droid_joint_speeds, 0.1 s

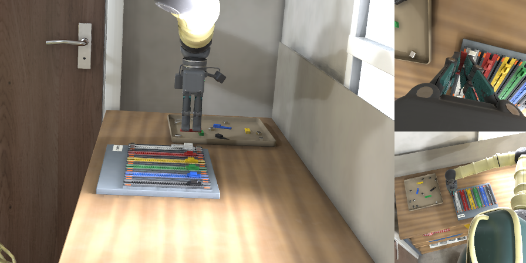R joints 66 62 88 112 70 73 -90, 630 -323 83, 1 0 -100, -60 -80 -1, 12. Torso joints 831. Base. Camera -390 -1676 509, 59 77 -26, 80 -59 6

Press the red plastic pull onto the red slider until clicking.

[-0.08, 0.40, -0.11, 0.26, -0.15, -0.25, -0.23, 1.00, -0.001, 0.000, 0.000, 0.00]
